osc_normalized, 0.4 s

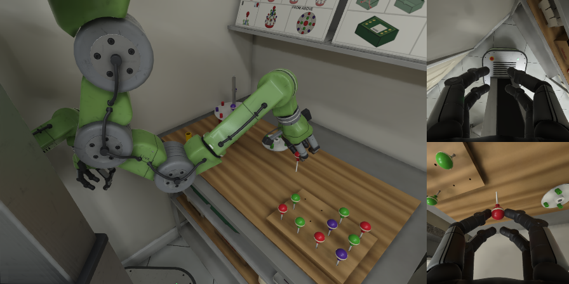R 243 -600 157, 18 -42 -89, 92 39 0, 19, tips 18 -17 147, 18 18 146, -18 10 145, -18 -11 144. L 241 70 25, 0 0 -100, 0 -100 0, 29, tips 18 23 147, 18 -22 146, -18 -22 146, -18 23 146. Base. Camera -320 -386 619, 80 7 -60, 5 -100 -6

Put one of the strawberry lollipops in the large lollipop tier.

[0.579, 0.156, 0.049, 0.000, 0.000, 0.000, 0.93, 0.000, 0.000, 0.000, 0.000, 0.000, 0.000, 0.000, 0.000, 0.000, 0.000, 0.000, 0.000, 0.002, 0.001, -0.001, 0.000, 0.000, 0.000, 0.54, 0.000, 0.000, 0.000, 0.000, 0.000, 0.000, 0.000, 0.000, 0.000, 0.000, 0.000, 0.000, 0.000, 0.000, 0.000]
